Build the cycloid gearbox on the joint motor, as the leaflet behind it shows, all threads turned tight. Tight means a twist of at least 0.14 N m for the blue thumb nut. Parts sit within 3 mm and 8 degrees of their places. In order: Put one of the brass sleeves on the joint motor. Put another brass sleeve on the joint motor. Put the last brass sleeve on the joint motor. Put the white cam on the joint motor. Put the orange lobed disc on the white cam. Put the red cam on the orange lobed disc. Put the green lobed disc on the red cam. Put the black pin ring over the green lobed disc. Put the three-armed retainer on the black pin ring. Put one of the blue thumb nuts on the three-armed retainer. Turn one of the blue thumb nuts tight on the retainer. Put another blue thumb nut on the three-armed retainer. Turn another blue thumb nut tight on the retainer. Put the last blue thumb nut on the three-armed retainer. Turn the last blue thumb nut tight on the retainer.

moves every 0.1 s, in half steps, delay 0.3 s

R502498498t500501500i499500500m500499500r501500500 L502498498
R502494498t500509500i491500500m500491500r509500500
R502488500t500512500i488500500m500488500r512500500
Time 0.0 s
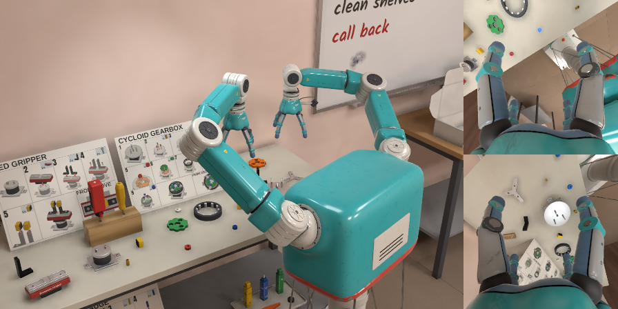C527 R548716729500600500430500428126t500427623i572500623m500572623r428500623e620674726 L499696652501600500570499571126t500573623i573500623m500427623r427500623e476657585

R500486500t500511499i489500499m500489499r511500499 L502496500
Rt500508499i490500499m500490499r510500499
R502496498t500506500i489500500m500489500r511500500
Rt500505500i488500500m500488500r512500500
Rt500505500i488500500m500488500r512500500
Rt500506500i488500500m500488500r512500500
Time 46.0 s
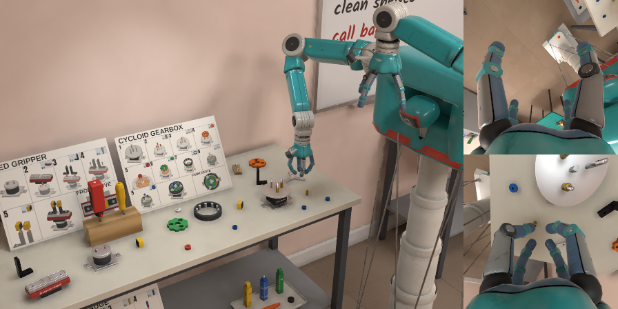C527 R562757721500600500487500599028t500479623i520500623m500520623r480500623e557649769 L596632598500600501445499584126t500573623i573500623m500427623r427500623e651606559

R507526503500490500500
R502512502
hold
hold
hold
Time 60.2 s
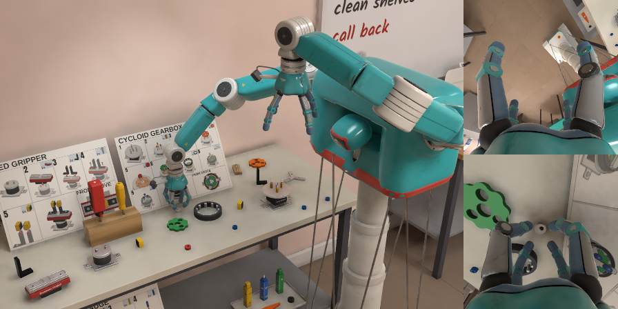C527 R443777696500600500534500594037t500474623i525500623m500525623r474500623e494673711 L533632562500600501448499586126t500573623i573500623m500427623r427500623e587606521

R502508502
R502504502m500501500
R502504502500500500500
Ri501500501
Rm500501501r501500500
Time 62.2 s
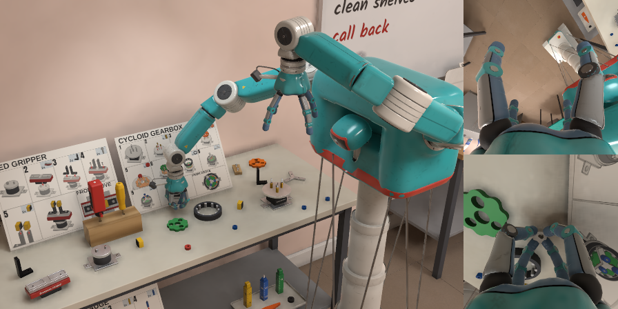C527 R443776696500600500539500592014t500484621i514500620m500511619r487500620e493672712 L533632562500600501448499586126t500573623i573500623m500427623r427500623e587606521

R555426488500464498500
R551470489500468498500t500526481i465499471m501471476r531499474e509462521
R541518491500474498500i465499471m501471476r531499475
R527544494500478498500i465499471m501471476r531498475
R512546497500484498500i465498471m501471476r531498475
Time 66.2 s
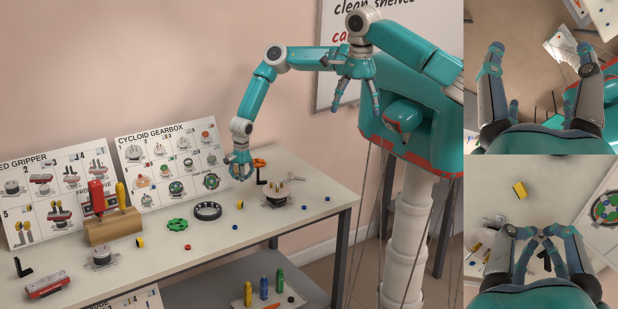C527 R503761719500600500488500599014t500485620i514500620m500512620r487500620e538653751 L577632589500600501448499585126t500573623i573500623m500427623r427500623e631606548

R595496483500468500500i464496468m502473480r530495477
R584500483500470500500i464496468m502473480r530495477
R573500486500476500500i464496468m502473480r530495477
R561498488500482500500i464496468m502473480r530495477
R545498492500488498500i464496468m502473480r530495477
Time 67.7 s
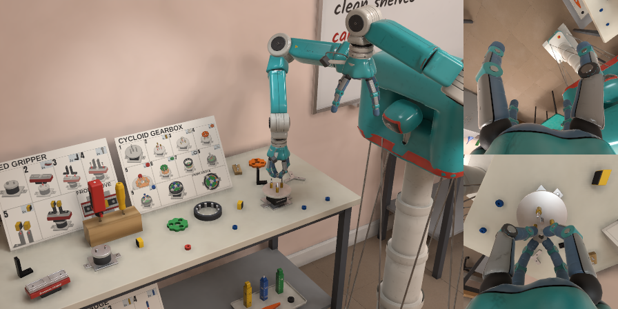C527 R537754712500600500449500586014t500485620i514500620m500512620r487500620e542646759 L578632589500600501448499585126t500573623i573500623m500427623r427500623e631606548

Ri496498495r495500498
Ri507500499r493500499
Ri508500499r492500499
Rt500524481i508500498m500471478r492500498
Rt500520484i508500498m500467475r491500499
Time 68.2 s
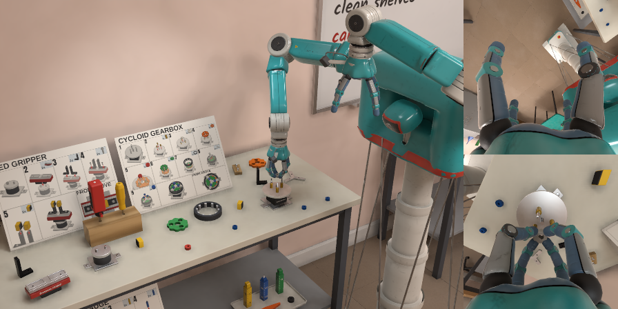C527 R537754712500600500449500586014t500485620i515500620m500512620r485500620e542646759 L578632589500600501448499585126t500573623i573500623m500427623r427500623e631606548

Rt500517487i511500501m500465474r489500501
Ri513500502m500464473r487500502
hold
hold
R500482498500498502500
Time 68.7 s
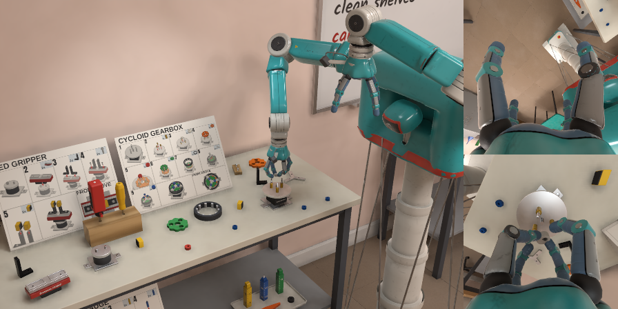C527 R537754712500600500449500586012t500492616i528500619m500518623r471500619e542646759 L578632589500600501448499585126t500573623i573500623m500427623r427500623e631606548

R498466492
R489460470e490478482
R477466446e478490464
R469492425
R465522420
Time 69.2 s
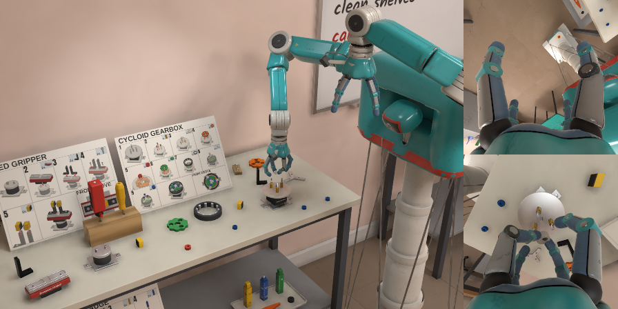C527 R537751711500600500448500586013t500492616i536500620m500518623r464500620e543644760 L578632589500600501448499585126t500573623i573500623m500427623r427500623e631606548

R466544422
R470556429
R476558440
R480554449
R482544459
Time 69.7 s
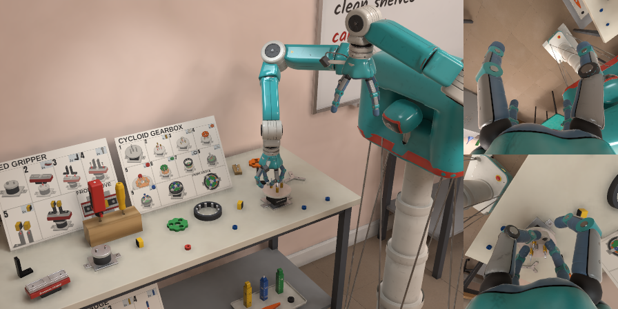C527 R528754690500600500448500586013t500492616i536500620m500518623r464500620e535649745 L578632589500600501448499585126t500573623i573500623m500427623r427500623e631606548

R487538468500500500500
R491528477
R495518485
hold
R500500500
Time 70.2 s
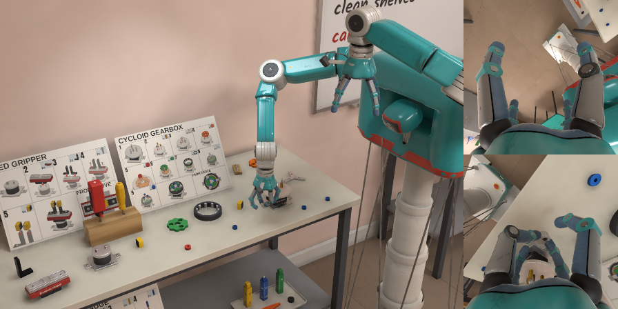C527 R524767679500600500448500586013t500492616i536500620m500518623r464500620e532662730 L578632589500600501448499585126t500573623i573500623m500427623r427500623e631606548

hold
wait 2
R502508500
R500518500
R500526500e503518487
R500528502e503518485
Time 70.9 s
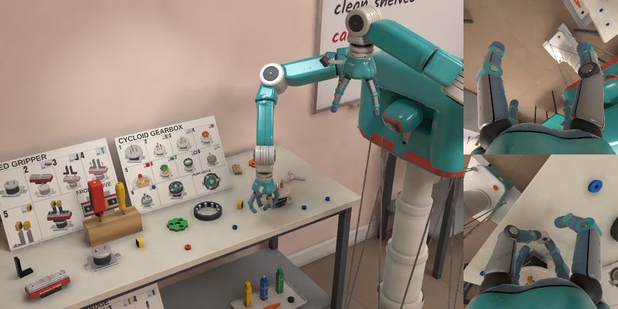C527 R523770677500600500448500586013t500492616i536500620m500518623r464500620e533664727 L578632589500600501448499585126t500573623i573500623m500427623r427500623e631606548

R502528502
R502526502
R502522500
R500518500
R500512500
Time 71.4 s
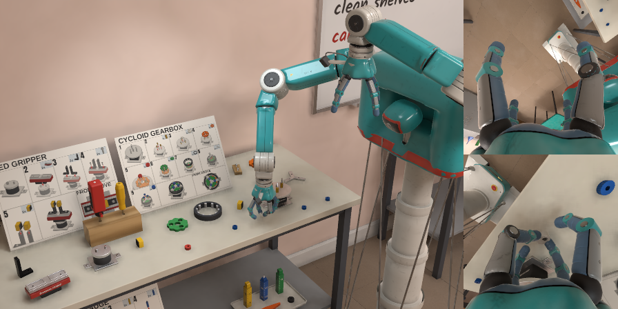C527 R522776677500600500448500586013t500492616i536500620m500518623r464500620e533669724 L578632589500600501448499585126t500573623i573500623m500427623r427500623e631606548

R502508500
R500504500
hold
hold
hold
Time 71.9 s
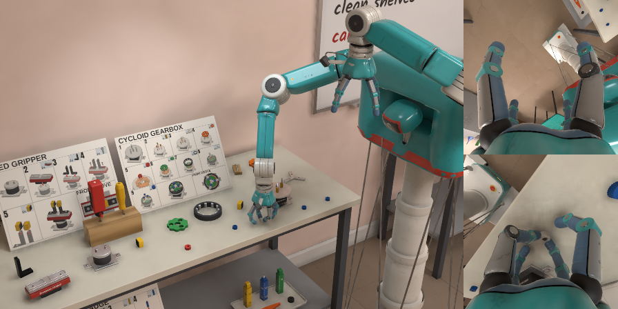C527 R523782677500600500448500586013t500492616i536500620m500518623r464500620e535673722 L578632589500600501448499585126t500573623i573500623m500427623r427500623e631606548

Rt500509494i503500500m500479489r497500500
Rt500501500i499500500m500499500r499500500
R500492502t500499500i501500500m500501500
R500476502i498500500r503500500
R500460502i496500500r505500500
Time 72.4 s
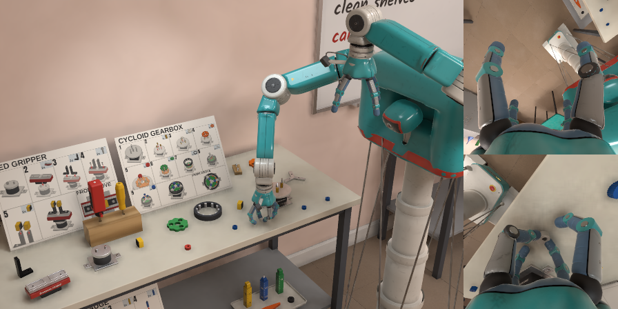C527 R523782677500600501448499586014t500490617i537500620m500518623r463500620e535673722 L578632589500600501448499585126t500573623i573500623m500427623r427500623e631606548

R504450499i494500500r506500500
R504452501i493500500r507500500
R502462500t500502499i493500500m500497499r507500500
R500476502i494500500r507500500
R500488502
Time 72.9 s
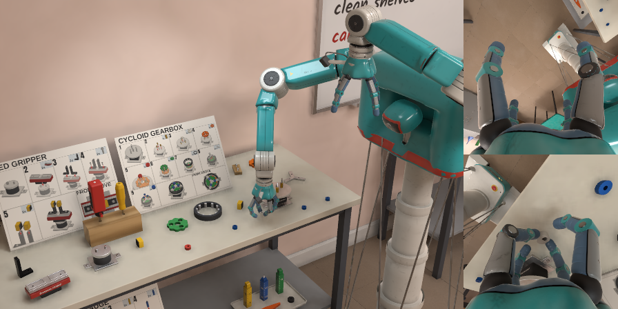C527 R523774677500600500448500586018t500489617i533500620m500520624r467500620e533668725 L578632589500600501448499585126t500573623i573500623m500427623r427500623e631606548

hold
Rt500502499m500496499
R502498500
hold
Rt500502498m500495498
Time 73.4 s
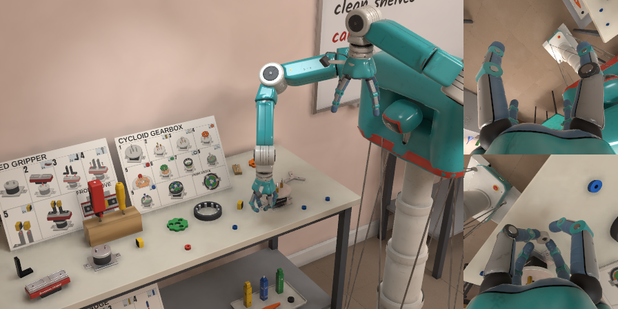C527 R523770677500600500448500586017t500490617i526500620m500520624r475500620e532664727 L578632589500600501448499585126t500573623i573500623m500427623r427500623e631606548

hold
hold
R500506502t500503499m500495498
R500518502
R502526500
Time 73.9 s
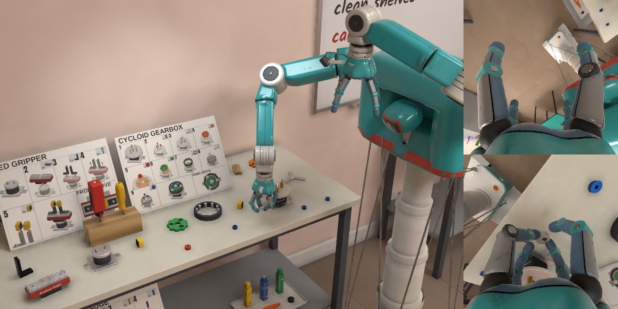C527 R523770677500600500448500586016t500490616i526500620m500520624r475500620e532664727 L578632589500600501448499585126t500573623i573500623m500427623r427500623e631606548

R502528500m500494498
R502526502
R500524502t500503498
R500522500
R502518500
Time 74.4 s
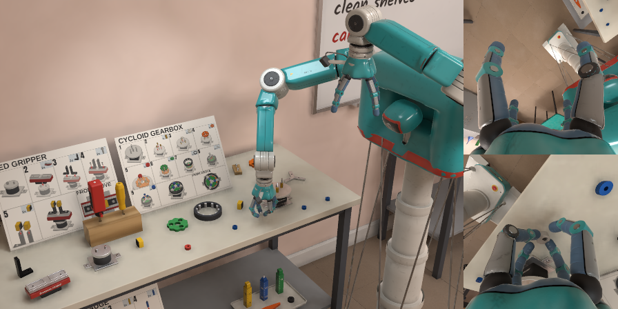C527 R523776677500600500448500586016t500490617i526500620m500520624r475500620e533668725 L578632589500600501448499585126t500573623i573500623m500427623r427500623e631606548

R500512502t500503498m500493497
R500508500
R502504500t500503498
Rt500503497m500493497
hold
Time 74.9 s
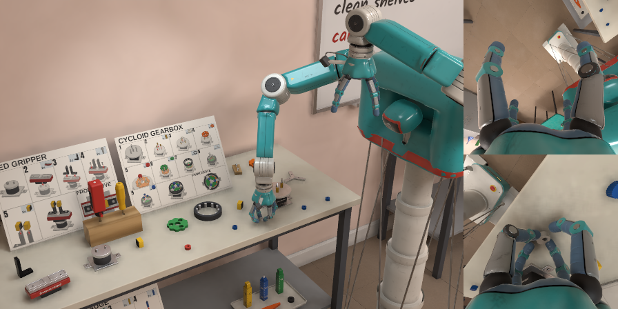C527 R522781677500600500448500586016t500490616i526500620m500520624r475500620e535672723 L578632589500600501448499585126t500573623i573500623m500427623r427500623e631606548

R502500502
Rt500504498
Rt500500499i504500500m500497498r496500500
Rt500482504i509500502m500512499r490500502
Rt500474506i510500503m500516499r490500503
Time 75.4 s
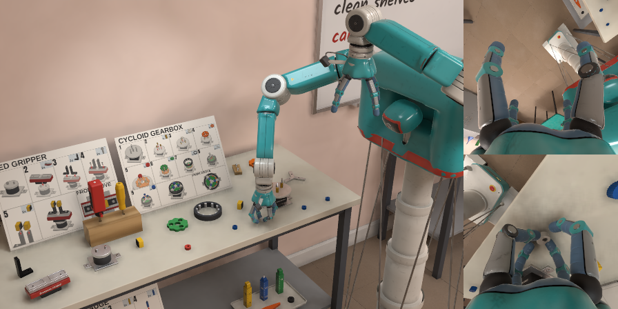C527 R522782677500600500448499586015t500490615i526500620m500519623r475500620e535673723 L578632589500600501448499585126t500573623i573500623m500427623r427500623e631606548

Rt500475505m500518499r492500502
Rt500488503m500515499r496500501
Rt500496502i503500501m500507500r496500501
Ri504500501m500501501r498500501
Rm500498502r498500501
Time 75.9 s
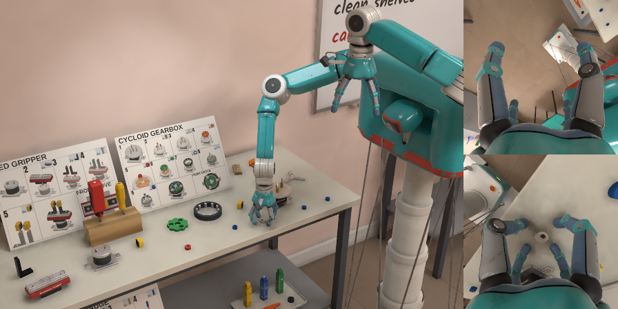C527 R523782677500600500448500585051t500467621i534500622m500532622r466500622e535673723 L578632589500600501448499585126t500573623i573500623m500427623r427500623e631606548

Rt500501500i499500500r502500500
Rt500506499i493500499m500493499r508500499
Rt500500501i501500500m500499500r499500500
R502492500t500498501i503500501r497500501
R502478502m500502501r495500501
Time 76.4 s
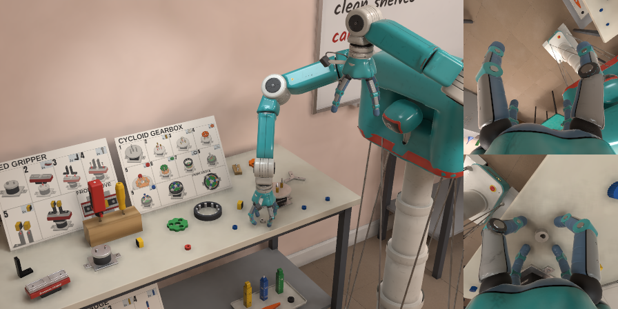C527 R523782677500600500448500586061t500463623i536500623m500538623r464500623e535673723 L578632589500600501448499585126t500573623i573500623m500427623r427500623e631606548

R500462500t500498500
R500452500
R502452502
R502460502
R502472500e495478503
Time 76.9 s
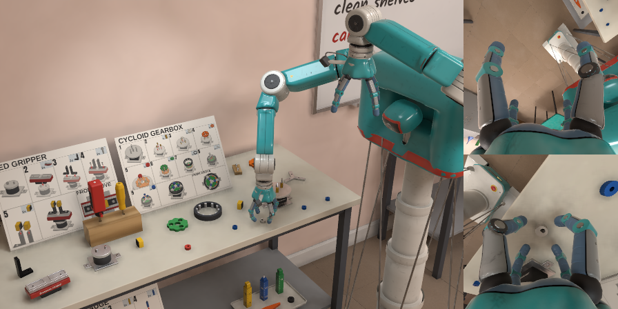C527 R522777677500600500448500585060t500463624i537500623m500537623r464500623e534670724 L578632589500600501448499585126t500573623i573500623m500427623r427500623e631606548

hold
hold
hold
hold
hold
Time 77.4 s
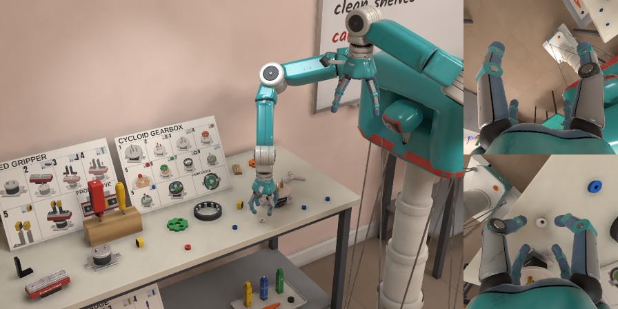C527 R523770677500600500448500586060t500463623i537500623m500537623r463500623e532664727 L578632589500600501448499585126t500573623i573500623m500427623r427500623e631606548

R500510500t500507500i493500500m500493500r507500500
R498522500500502500500t500504499i495500499m500495499r505500499
R498532500t500514496i480500494m500480494r520500494
R498536500t500505500i495500500m500495500r505500500
R500536500i497500501m500498501r502500501
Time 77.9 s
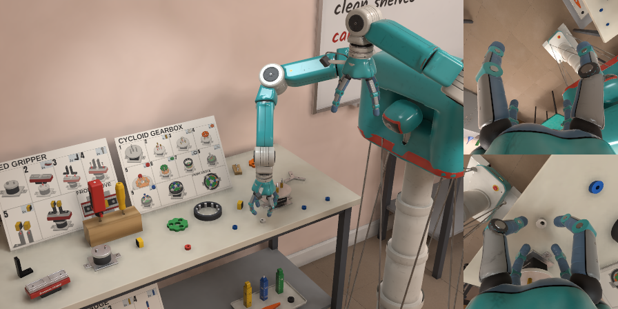C527 R522772677500600500448500586054t500466623i534500623m500534623r466500623e532664726 L578632589500600501448499585126t500573623i573500623m500427623r427500623e631606548

R502530500t500500501i500500501m500500501r500500501
R502520502t500514495i480500492m500481492r519500492
R502514502t500502500i500500501m500500501r500500501
R500506500t500506498i492500497m500492498r508500498
Rt500494503i511500504m500510504r490500504
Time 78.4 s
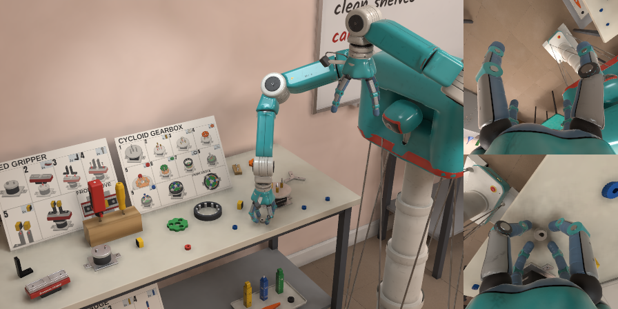C527 R522781677500600500449500586037t500474623i524500622m500525622r476500622e534672723 L578632589500600501448499585126t500573623i573500623m500427623r427500623e631606548

Rt500494503i508500503
Rt500492503r493500502
R502502502500502500500t500493503i506500502r495500502
R502502502t500493502m500504501r496500501
Ri505500501
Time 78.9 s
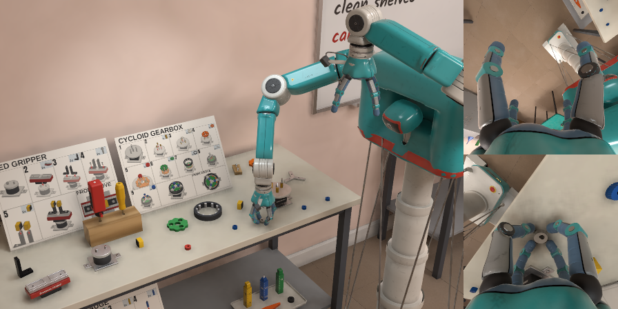C527 R522782677500600500449500586032t500478622i522500622m500523622r477500622e535673722 L578632589500600501448499585126t500573623i573500623m500427623r427500623e631606548

Rt500502501i498500501m500498501r502500501
Rt500504500i496500500m500490500r510500500
Rt500505500i495500500
Rt500506500i494500500m500494500r506500500
Rt500506500i495500500m500495500r504500500
Rt500506500i495500500
